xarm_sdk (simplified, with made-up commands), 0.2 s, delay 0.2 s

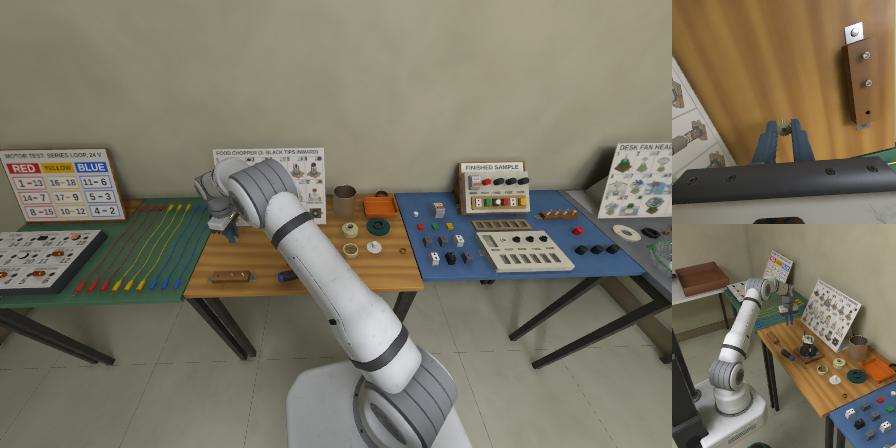R 635 367 73, 0 1 -100, -92 39 0, 16. Base. Camera 3 133 710, 69 -15 -71, -21 -98 0
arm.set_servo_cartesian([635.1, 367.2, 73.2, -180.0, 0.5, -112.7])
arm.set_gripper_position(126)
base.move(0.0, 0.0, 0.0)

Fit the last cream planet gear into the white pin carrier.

arm.set_servo_cartesian([613.9, 285.0, 115.0, -180.3, 0.0, -118.2])
arm.set_gripper_position(3)
